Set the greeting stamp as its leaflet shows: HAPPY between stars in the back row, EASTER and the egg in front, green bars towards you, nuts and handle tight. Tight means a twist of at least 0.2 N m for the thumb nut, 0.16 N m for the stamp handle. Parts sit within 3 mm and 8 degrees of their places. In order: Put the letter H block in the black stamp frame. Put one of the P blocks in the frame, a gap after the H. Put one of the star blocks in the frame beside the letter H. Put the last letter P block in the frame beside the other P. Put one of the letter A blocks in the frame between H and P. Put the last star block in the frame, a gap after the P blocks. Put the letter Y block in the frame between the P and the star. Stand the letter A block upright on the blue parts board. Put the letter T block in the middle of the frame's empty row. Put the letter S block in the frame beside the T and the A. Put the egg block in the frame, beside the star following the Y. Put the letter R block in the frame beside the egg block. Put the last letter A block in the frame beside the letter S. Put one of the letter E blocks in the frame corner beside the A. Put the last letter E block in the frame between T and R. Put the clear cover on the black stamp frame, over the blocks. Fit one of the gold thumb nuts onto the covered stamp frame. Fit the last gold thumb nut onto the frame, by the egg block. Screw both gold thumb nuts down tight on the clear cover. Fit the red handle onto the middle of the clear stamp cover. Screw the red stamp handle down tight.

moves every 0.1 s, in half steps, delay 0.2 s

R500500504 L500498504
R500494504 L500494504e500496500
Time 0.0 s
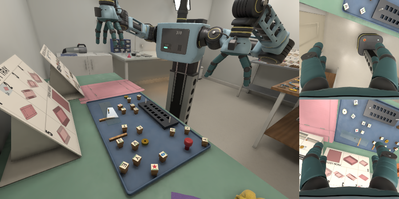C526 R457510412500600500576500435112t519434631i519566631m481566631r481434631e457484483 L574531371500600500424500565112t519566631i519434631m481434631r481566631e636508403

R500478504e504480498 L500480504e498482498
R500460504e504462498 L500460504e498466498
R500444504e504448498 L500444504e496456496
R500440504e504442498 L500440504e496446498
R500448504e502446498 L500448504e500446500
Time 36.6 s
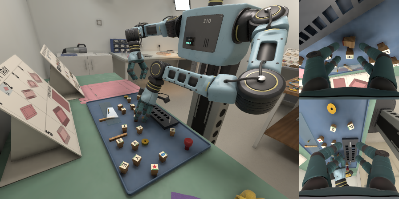C526 R488554433518594471585500552030t519477631i519523631m481523631r481477631e487496525 L495583380466594499503500400042t519529631i519471631m481471631r481529631e571529330

hold
hold
hold
hold
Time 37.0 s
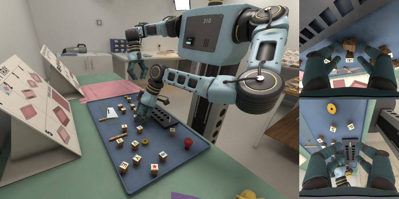C526 R488554433518594471585500552030t519477631i519523631m481523631r481477631e487496525 L495585380466594499503500400042t519529631i519471631m481471631r481529631e571529330

Lt500489500i500512500m500512500r500488500
hold
L502500500t500494501i500505500m500505500r500495500
Lt500493498i500513496m500512496r500488496
Lt500484493i500527488m500524489r500476489
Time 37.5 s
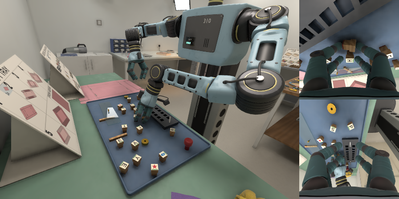C526 R488554433518594471585500552030t519477631i519523631m481523631r481477631e487496525 L495585380466594499503500400026t519521631i519479632m481480631r481520631e571529330

Lt500480491i500531485m500529486r500471486
Lt500483493i500527488m500521490r500478490
Lt500487495i500523490m500517493r500482492
hold
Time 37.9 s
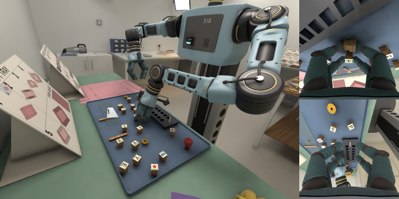C526 R488554433518594471585500552030t519477631i519523631m481523631r481477631e487496525 L495585380466594499503500400022t519519630i519481631m481485629r481515630e571529330

Li500524490
Lt500486495m500518492
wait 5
L504492500
L504478500
L502456500
L502436498
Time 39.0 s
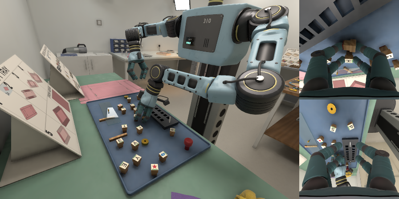C526 R488554433518594471585500552030t519477631i519523631m481523631r481477631e487496525 L495585380466594499503500400022t519519630i519481631m481485630r481515630e571529330

L507422491498502500500
L517416476t500483494i500527487m500522490r500478490
L533426452t500481492i500530484m500525487r500475487
L550446424500500500500t500479491i500533482m500528485r500472485
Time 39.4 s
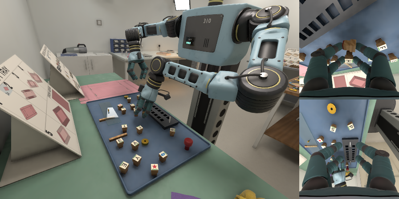C526 R488554433518594471585500552030t519477631i519523631m481523631r481477631e487496525 L495577380466594499503500400022t519519630i519481631m481485630r481515630e571526329

L563472402m500527485
L570494391r500473485
L565516400i500532483e604462456
L553536419
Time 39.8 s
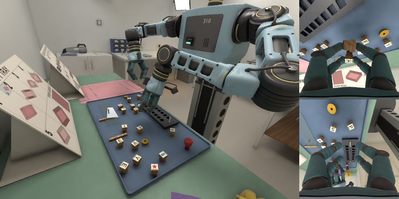C526 R488554433518594471585500552030t519477631i519523631m481523631r481477631e487496525 L501567370465594499503500400021t519519630i519481631m481485629r481515630e579521321

L536552446t500485494i500525489m500519491r500480491
L521562469t500486495i500523490m500518492r500482492
L511560487
L506552497
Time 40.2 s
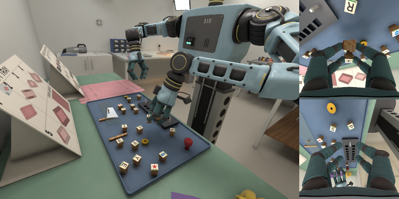C526 R489554433518594471585500552030t519477631i519523631m481523631r481477631e487496525 L510572356466594499502500400022t519519630i519481631m481485629r481515630e594517316

L504536500t500483493i500527487m500521489r500478489
Lt500485494i500525489m500519491r500480491
Li500524490m500518492r500481492
hold
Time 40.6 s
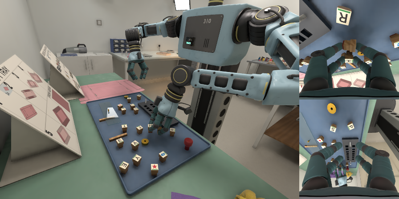C526 R489554433518594471585500552030t519477631i519523631m481523631r481477631e487496525 L511580355466594499503500400022t519519630i519481631m481485629r481515630e596519317

hold
L500504500
L500510500
L500514502
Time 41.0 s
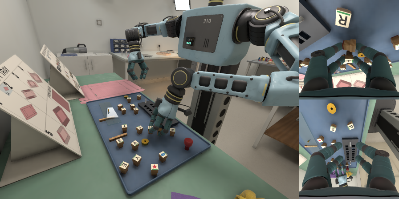C526 R489554433518594471585500552030t519477631i519523631m481523631r481477631e487496525 L511581355466594499503500400022t519519630i519481631m481485629r481516630e596519317

L502516502
L502514502
L502512500
hold
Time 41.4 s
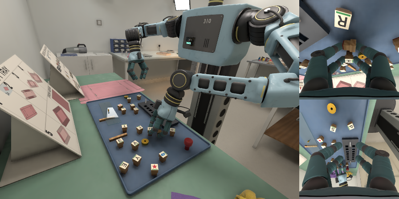C526 R489554433518594471585500552030t519477631i519523631m481523631r481477631e487496525 L511584355466594499503500400022t519519630i519481631m481485629r481516630e595520317

hold
hold
L502500502
hold
hold
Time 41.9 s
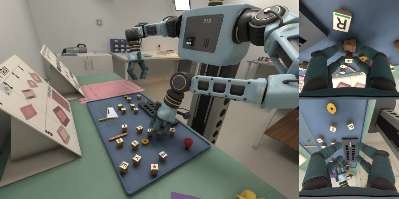C526 R489554433518594471585500552030t519477631i519523631m481523631r481477631e487496525 L511585355466594499503500400022t519519630i519481631m481485629r481516630e596520318

hold
Lt500489497i500518493m500514495r500485494
L502498500t500496499i500506498m500505498r500495498
Lt500501500i500499500m500499500r500501500
Lt500503500i500497500m500497500r500503500
Lt500505500i500495500m500495500r500505500
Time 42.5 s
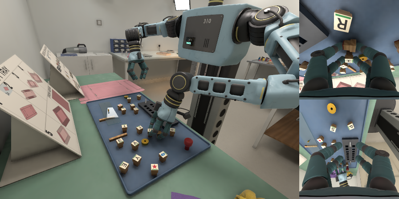C526 R489554433518594471585500552030t519477631i519523631m481523631r481477631e487496525 L511585355466594499503500400023t519520630i519480631m481484630r481516630e596521318

Lt500509500i500491500m500488500r500512500
Lt500507500i500493500m500489501r500511501
Lt500504501m500492501r500508501
hold
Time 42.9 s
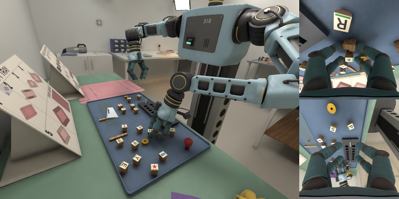C526 R489554433518594471585500552030t519477631i519523631m481523631r481477631e487496525 L511585355466594499503500400037t519527630i519474631m481477630r481523630e596520318

hold
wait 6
L502486502
L502472502
L502452500
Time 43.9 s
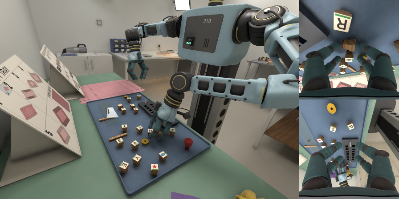C526 R489554433518594471585500552030t519477631i519523631m481523631r481477631e487496525 L511585355466594499503500400042t519529631i519471631m481472631r481529631e596520318

L502438500
L500432500
L500436502
hold
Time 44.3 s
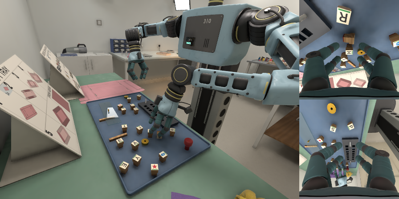C526 R489554433518594471585500552030t519477631i519523631m481523631r481477631e487496525 L511577355466594499503500400042t519529631i519471631m481472631r481529631e596519317

L500482502
L502510500
L502528500e498504502
L502534500
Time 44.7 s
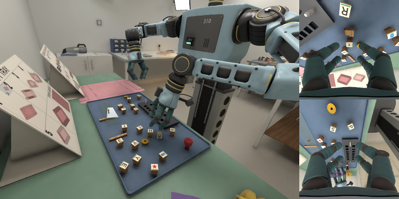C526 R489554433518594471585500552030t519477631i519523631m481523631r481477631e487496525 L511571355466594499503500400042t519529631i519471631m481472631r481529631e595516316

L502530502
L502520502
hold
hold
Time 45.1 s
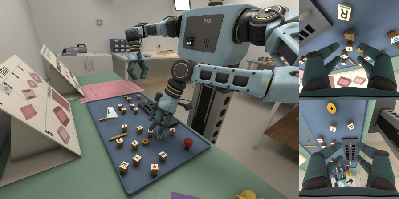C526 R489554433518594471585500552030t519477631i519523631m481523631r481477631e487496525 L511576355466594499503500400042t519529631i519471631m481472631r481529631e595517316

hold
hold
L502506500500502500500
L502514500
L502524500500504500500
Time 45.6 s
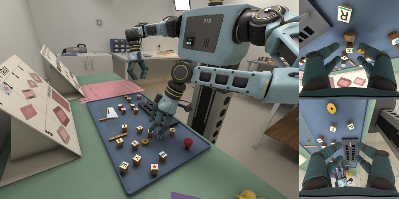C526 R489554433518594471585500552030t519477631i519523631m481523631r481477631e487496525 L511577355466594499503500400042t519529631i519471631m481472631r481529631e595518316

L502530500
L502530500
L502528500
L502522502
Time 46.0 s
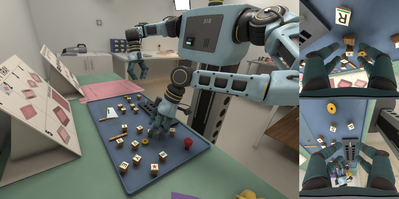C526 R489554433518594471585500552030t519477631i519523631m481523631r481477631e487496525 L511581355466594500501500400042t519529631i519471631m481472631r481529631e595519317

L502518502
hold
hold
hold
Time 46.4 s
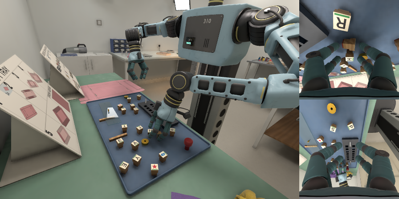C526 R489554433518594471585500552030t519477631i519523631m481523631r481477631e487496525 L511585355466594500501500400042t519529631i519471631m481472631r481529631e595520317

hold
Lt500493500i500506500m500506500r500494500
L502500500t500488500i500512500m500511500r500488500
Lt500494500i500506500m500505500r500494500
Lt500492498i500512497m500512497r500488497
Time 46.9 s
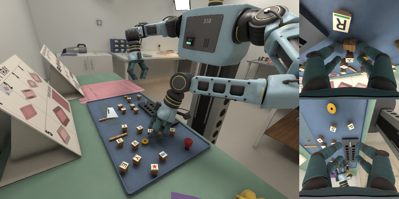C526 R489554433518594471585500552030t519477631i519523631m481523631r481477631e487496525 L511585355466594500501500400037t519526631i519473631m481474631r481527631e595520318

Lt500483493i500525490m500525490r500475490
Lt500475488i500536481m500536481r500465481
Lm500530484r500470484
Li500533482m500528484r500472484
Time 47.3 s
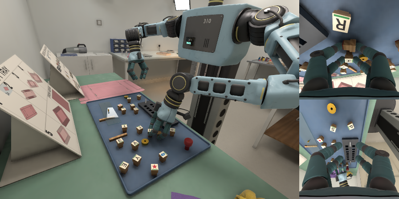C526 R489554433518594471585500552030t519477631i519523631m481523631r481477631e487496525 L511585355466594500501500400022t519519630i519480630m481485629r481515629e596520318

Lt500484494i500526488m500520491r500479490
Lt500486495i500524490m500518492r500482492
hold
Lm500518492
hold
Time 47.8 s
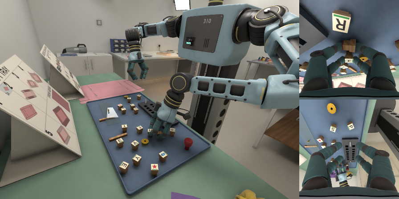C526 R489554433518594471585500552030t519477631i519523631m481523631r481477631e487496525 L511585355466594500501500400022t519518630i519480630m481485629r481515629e596520318

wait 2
Lt500486495i500523490m500517492
L502498502
L502486502
L502468502
L502446500
L500428502
L492418517t500485494i500524489m500519491r500481491
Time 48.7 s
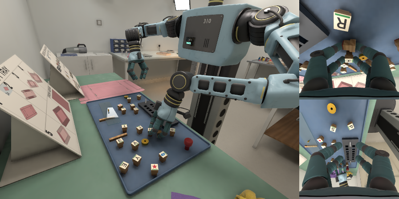C526 R489554433518594471585500552030t519477631i519523631m481523631r481477631e487496525 L511584355466594500501500400022t519519630i519480630m481485629r481515629e596520317

L480418535t500483493i500527487m500522489r500478489e456486499
L461436563500498500500t500481492i500530485m500525487r500475487e425504513
L446458587t500480491i500532484m500527486r500473485e401518528
L438484604t500485495i500524490m500519492r500481491
